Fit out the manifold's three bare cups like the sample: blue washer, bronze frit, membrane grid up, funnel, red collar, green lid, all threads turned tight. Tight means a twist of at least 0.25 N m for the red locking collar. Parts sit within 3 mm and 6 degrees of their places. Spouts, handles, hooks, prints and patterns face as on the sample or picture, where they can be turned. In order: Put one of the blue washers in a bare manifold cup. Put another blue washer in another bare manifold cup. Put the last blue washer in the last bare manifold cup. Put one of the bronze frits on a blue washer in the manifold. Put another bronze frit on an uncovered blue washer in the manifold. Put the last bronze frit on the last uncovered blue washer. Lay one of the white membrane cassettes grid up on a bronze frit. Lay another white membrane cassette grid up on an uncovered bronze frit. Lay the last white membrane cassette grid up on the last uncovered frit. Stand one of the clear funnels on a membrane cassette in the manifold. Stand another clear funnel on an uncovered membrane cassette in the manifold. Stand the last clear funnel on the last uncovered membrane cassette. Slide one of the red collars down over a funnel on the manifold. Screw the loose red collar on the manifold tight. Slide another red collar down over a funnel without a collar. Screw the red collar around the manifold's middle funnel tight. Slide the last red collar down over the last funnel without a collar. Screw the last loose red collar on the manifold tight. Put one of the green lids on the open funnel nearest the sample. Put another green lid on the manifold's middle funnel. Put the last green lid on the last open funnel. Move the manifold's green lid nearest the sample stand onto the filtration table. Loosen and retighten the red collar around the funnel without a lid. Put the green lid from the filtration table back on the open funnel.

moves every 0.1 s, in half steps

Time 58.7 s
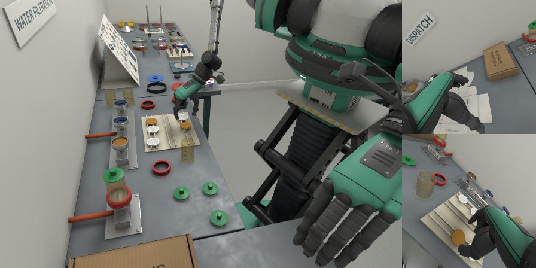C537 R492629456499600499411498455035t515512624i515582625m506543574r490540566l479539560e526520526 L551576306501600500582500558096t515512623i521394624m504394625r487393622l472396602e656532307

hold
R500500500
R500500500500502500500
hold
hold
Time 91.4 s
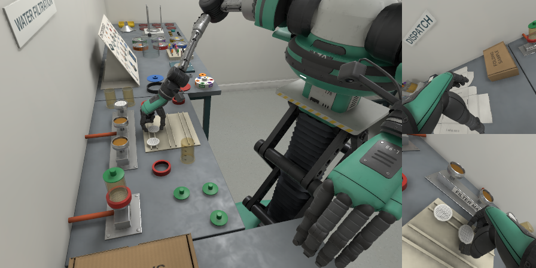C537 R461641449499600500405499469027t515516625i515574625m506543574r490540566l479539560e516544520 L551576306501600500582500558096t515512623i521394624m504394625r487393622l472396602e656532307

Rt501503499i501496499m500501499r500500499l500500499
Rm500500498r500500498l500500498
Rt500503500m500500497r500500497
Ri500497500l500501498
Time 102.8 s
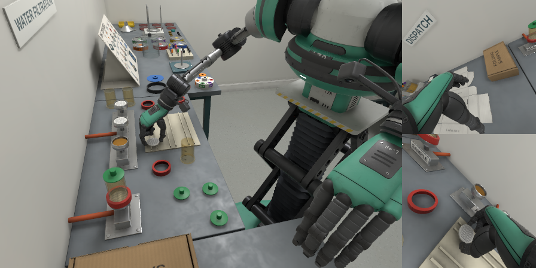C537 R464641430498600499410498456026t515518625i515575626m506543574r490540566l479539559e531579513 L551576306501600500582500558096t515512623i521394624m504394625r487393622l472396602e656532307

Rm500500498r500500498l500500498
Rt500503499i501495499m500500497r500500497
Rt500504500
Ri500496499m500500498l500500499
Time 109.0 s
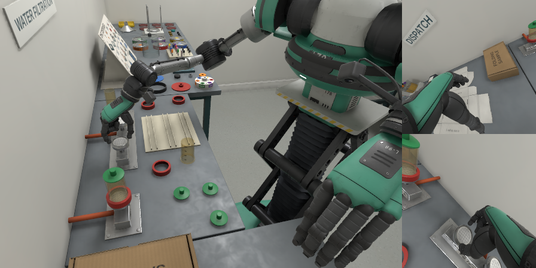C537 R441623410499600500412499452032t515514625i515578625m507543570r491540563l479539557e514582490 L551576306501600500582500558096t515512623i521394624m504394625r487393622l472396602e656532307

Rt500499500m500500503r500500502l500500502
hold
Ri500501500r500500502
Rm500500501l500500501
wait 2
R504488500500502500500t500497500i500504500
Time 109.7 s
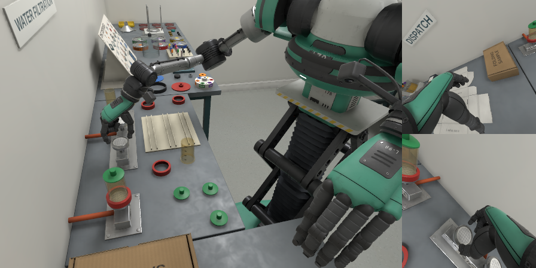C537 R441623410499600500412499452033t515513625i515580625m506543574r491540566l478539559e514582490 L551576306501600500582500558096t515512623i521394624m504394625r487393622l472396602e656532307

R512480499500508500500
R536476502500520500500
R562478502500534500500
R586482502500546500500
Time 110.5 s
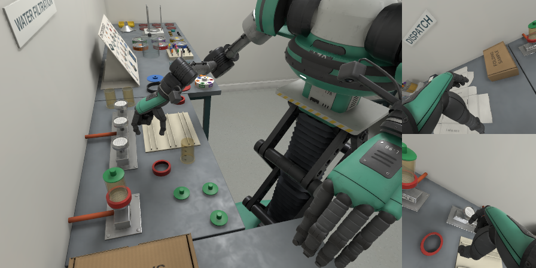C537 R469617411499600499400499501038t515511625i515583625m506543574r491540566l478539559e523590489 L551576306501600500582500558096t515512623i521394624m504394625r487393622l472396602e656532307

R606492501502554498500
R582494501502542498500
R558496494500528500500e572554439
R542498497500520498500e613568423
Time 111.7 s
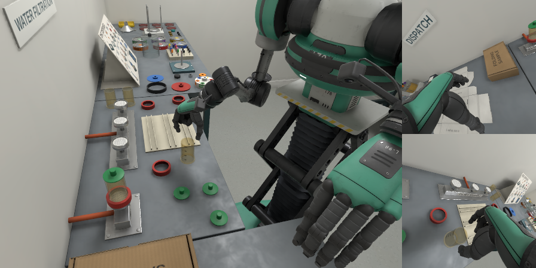C537 R496618412500600500413500549038t515511625i515583625m506543574r491540566l478539559e557607466 L551576306501600500582500558096t515512623i521394624m504394625r487393622l472396602e656531307

R498516500
R498532500
R500542500
R498538500
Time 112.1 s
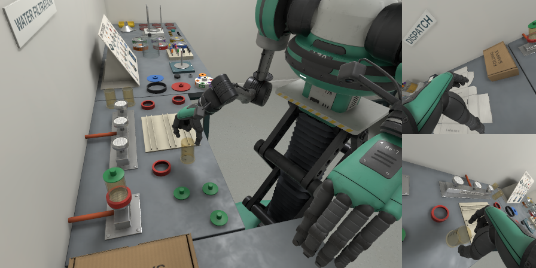C537 R496624412500600500413500549038t515511625i515583625m506543574r491540566l478539559e559607467 L551576306501600500582500558096t515512623i521394624m504394625r487393622l472396602e656531307

R498532500
R500524500
R500516500
R500510500
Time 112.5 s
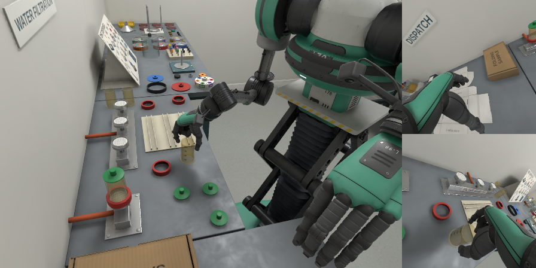C537 R496629412500600500413500549038t515511625i515583625m506543574r491540566l478539559e561607469 L551576306501600500582500558096t515512623i521394624m504394625r487393622l472396602e656531307

hold
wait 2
Rt500506500i500494500
Rt500512500i500488500
Rt501504500i501496500
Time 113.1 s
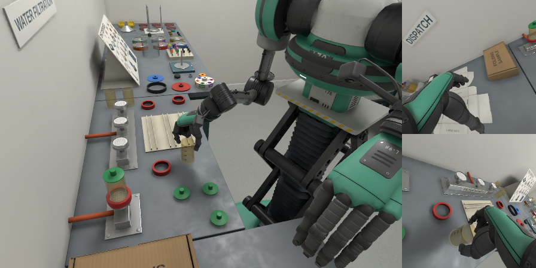C537 R496629412500600500413500549029t515516625i515578625m506543574r491540566l478539559e561607469 L551576306501600500582500558096t515512623i521394624m504394625r487393622l472396602e656531307

Rt501508499i501493499m500500497r499500497l501500498
Rt500501500i500497500m500501500r499500500l501500500
Rt500506499i500492499m500500499r500500499l500500499
Rt501507499i501491499m500500497r500500497l500500497
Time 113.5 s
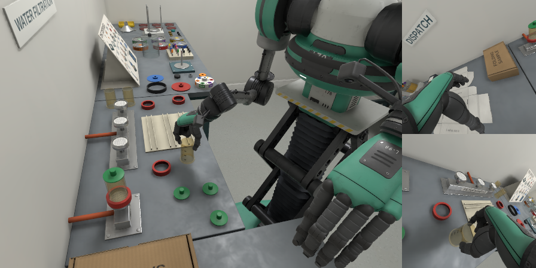C537 R496629412500600500413500549026t515518625i515575625m507544573r490540565l479539559e561607469 L551576306501600500582500558096t515512623i521394624m504394625r487393622l472396602e656531307

Rt501509499i501490499r500500497l501500497
Rm500500497r500500497
Rm500500497r500500497l501501498
Rm500500497l500500498
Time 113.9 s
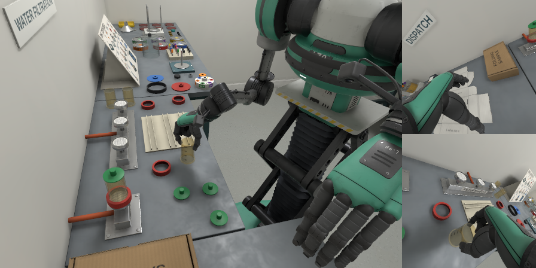C537 R496629412500600500413500549025t515518625i515573626m507543569r490540561l479539555e561607469 L551576306501600500582500558096t515512623i521394624m504394625r487393622l472396602e656531307

hold
Rt500510498m500500497r500501497l500500498
R500496500
R500488500
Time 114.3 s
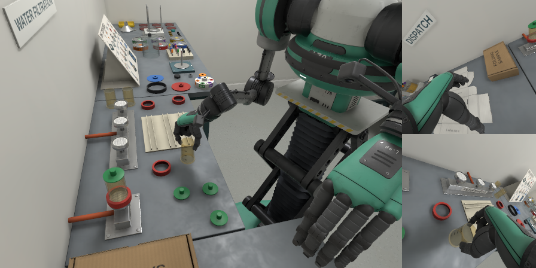C537 R496629412500600500413500549025t515519624i515574626m507543565r490541558l479540553e561607469 L551576306501600500582500558096t515512623i521394624m504394625r487393622l472396602e656531307

R494476500500490500500t501509499m500501498r500501499l500501499
R484464501500472500500
R466460500500448500500
R448460499500430500500m500501499r499501499l500501499
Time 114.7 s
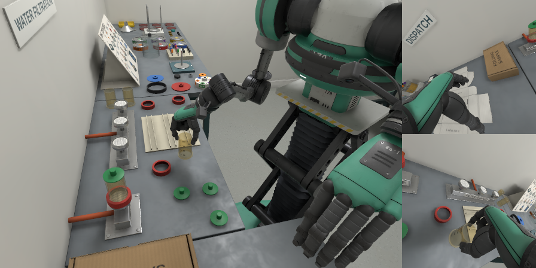C537 R493623412500600500405500532026t515519624i515574626m507544563r490541557l478541552e557606472 L551576306501600500582500558096t515512623i521394624m504394625r487393622l472396602e656531307

R436462500500420500500e440482560
R430464501500416500500
R430466501500416500500
R430468499498416500500
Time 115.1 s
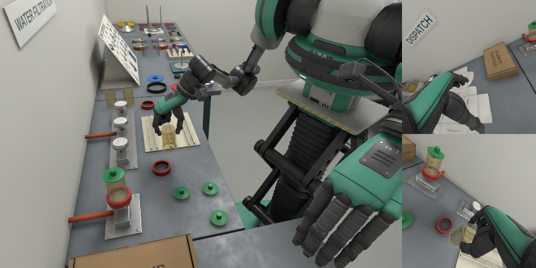C537 R479616411500600501403501475026t515519624i515574626m507545562r490542556l478542551e544602483 L551576306501600500582500558096t515512623i521394624m504394625r487393622l472396602e656532307

R430468499498416500500
R428466501498416500500
R428466501498416500500
R428468501498416500500
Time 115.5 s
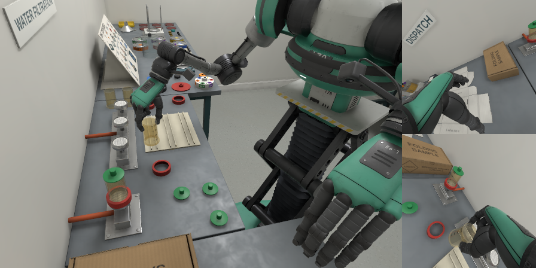C537 R465609411500600501433501426026t515519624i515574626m507545562r490542556l478542551e529594489 L551575306501600500582500558096t515512623i521394624m504394625r487393622l472396602e656532307

R428468501498416498500
R428466501498416498500
R430468501498420500500
R432474500498424500500
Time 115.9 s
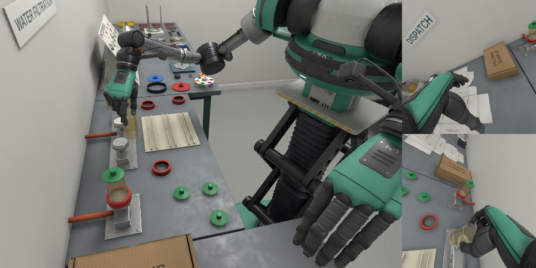C537 R450603410500600500485500401026t515519624i515574626m507545562r490542556l478542551e512582483 L551576306501600500582500558096t515512623i521394624m504394625r487393622l472396602e656532307

R444484502498436500500
R462494500498452500500
R480504501500470502500
R492504501500486502500
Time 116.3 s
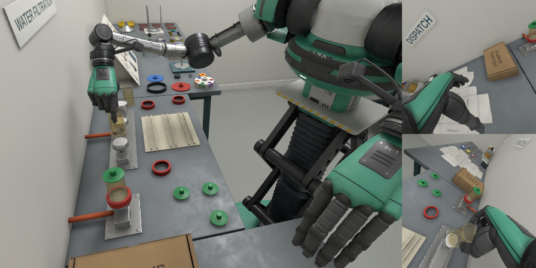C537 R442602410501600500521499402026t515519624i515574626m507545562r490542556l478542551e503572473 L551576306501600500582500558096t515512623i521394624m504394625r487393622l472396602e656532307

hold
hold
hold
R500512500506500498500
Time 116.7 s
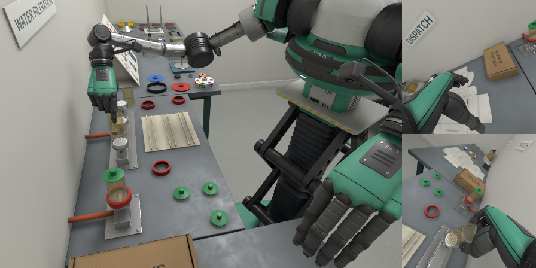C537 R442602410500600499523499403026t515519624i515574626m507545562r490542556l478542551e502572473 L551576306501600500582500558096t515512623i521394624m504394625r487393622l472396602e656532307

R500524498512500493500
R498528494513500491500
R495524492512502493500
R498518494508500495500
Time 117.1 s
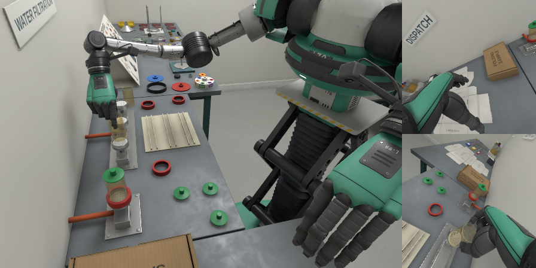C537 R441607410505600508523506403026t515519624i515574626m507545562r490542556l478542551e501570469 L551576306501600500582500558096t515512623i521394624m504394625r487393622l472396602e656532307

R498514496
R498510496
R496508494
R500506500494500506500
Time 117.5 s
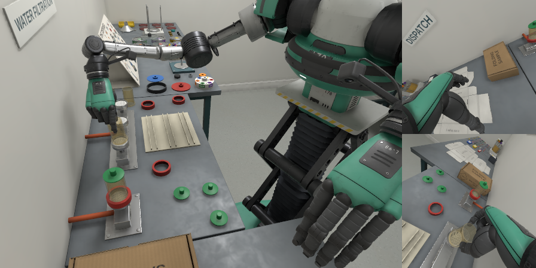C537 R441610409506599509523507403026t515519624i515574626m507545562r490542556l478542551e501570466 L551576306501600500582500558096t515512623i521394624m504394625r487393622l472396602e656532307

R505504508489500509500
R507504512487500509500
R507502510490500507500
R504502506494500504500
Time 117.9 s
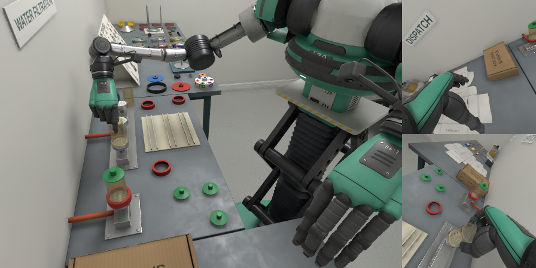C537 R442610410500600502523501403026t515519624i515574626m507545562r490542556l478542551e503574472 L551575306501600500582500558096t515512623i521394624m504394625r487393622l472396602e656532307

hold
hold
hold
hold
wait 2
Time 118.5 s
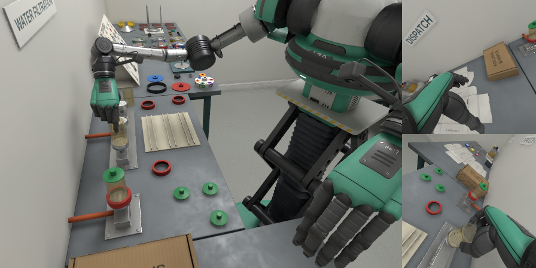C537 R442611410500600500523500403026t515519624i515574626m507545562r490542556l478542551e504574473 L551576306501600500582500558096t515512623i521394624m504394625r487393622l472396602e656532307

R500502500
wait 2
Rt501506499i501493499r500501500
Rt500502500i500498500
Rt500499500i500501500r500499500
Rt500499500i500502500r500499500
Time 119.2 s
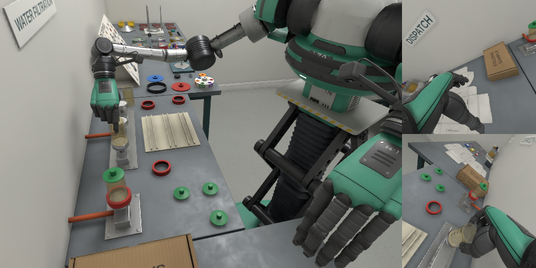C537 R442611410500600500523500403028t515517625i515574626m507545562r490542556l478542551e504574473 L551576306501600500582500558096t515512623i521394624m504394625r487393622l472396602e656532307

Rt500498500i500502500
Rt500498500i500502500
Rt500496500i500505500m500499502r500500501l500499501
Rt500498500i500504500m500499505r500498503
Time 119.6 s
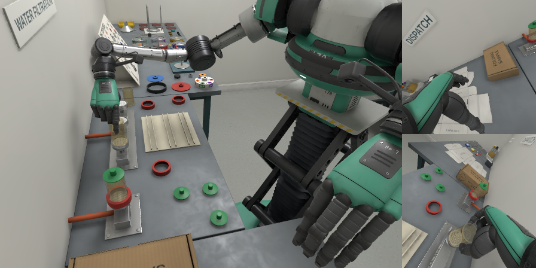C537 R442611410500600501523501403032t515515625i515578626m507545563r490542556l478541551e504575473 L551576306501600500582500558096t515512623i521394624m504394625r487393622l472396602e656532307

Rm500499506r500499506l501498505
Rm500500506l501499504
Rm500500506r500500503
Rm500500505r500500502l501499503
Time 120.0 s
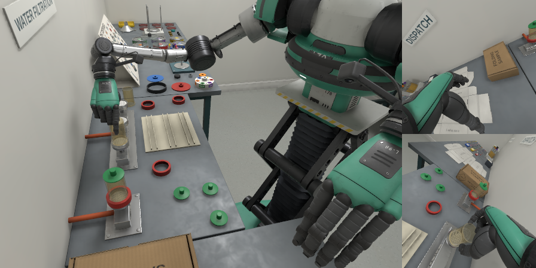C537 R442611410500600501523501403033t515514625i515580626m507544571r490540562l478540556e504575473 L551576306501600500582500558096t515512623i521394624m504394625r487393622l472396602e656532307

Rr500500502
Rr500500502
Rr500500502l500500502
R500498500t500497500i500503500r500500502
R500488500
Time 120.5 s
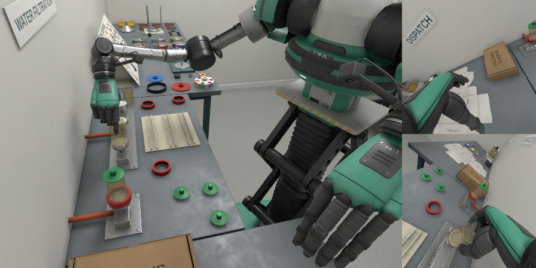C537 R442611410500600500523501403034t515513625i515581626m507544574r490540565l479538559e504574473 L551576306501600500582500558096t515512623i521394624m504394625r487393622l472396602e656532307

R500474502500504500500
R497454512500520500500
R492444527500540500500
R480456557500558500500
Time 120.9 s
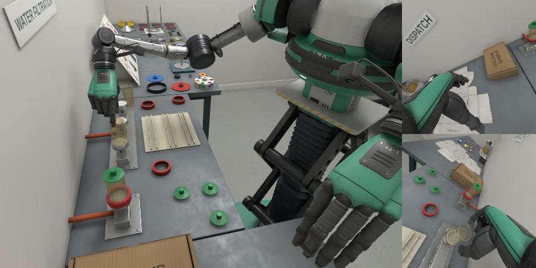C537 R441603412500600501509501400037t514511625i515583626m507544574r490540566l479539559e504574476 L551576306501600500582500558096t515512623i521394624m504394625r487393622l472396602e656532307

R468480588500566500500
R461502605498568498500e534516568
R459510607498568500500e536516560
R461514605500570500500
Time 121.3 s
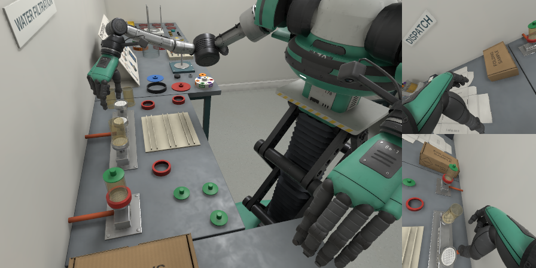C537 R433601432500600500463500407037t514511624i515583626m507544574r490540566l479539559e511577490 L551576306501600500582500558096t515512623i521394624m504394625r487393622l472396602e656532307

R461514605502570500500
R461514605500570500500
R459514607500570500500
R459514605500570500500
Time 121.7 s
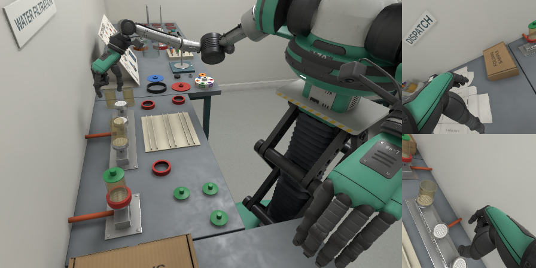C537 R425604453501600499423500436037t514511625i515583626m507544574r490540566l479539559e517578499 L551576306501600500582500558096t515512623i521394624m504394625r487393622l472396602e656532307

R459514605502570500500
R459514605502570500500
R459516607502570500500
R459516605502568500500
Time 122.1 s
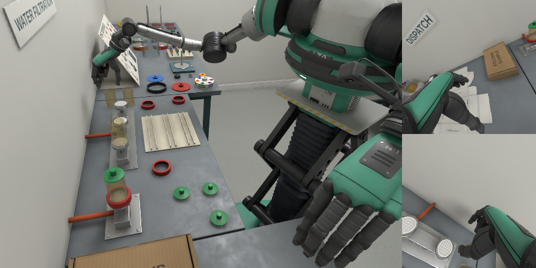C537 R416607475501600499402500480037t514511625i515583626m507544574r490540566l479539559e518578502 L551576306501600500582500558096t515512623i521394624m504394625r487393622l472396602e656532307

R461520605502568500500
R464528595502566500500
R469538582502562500500
R477542554502548500500
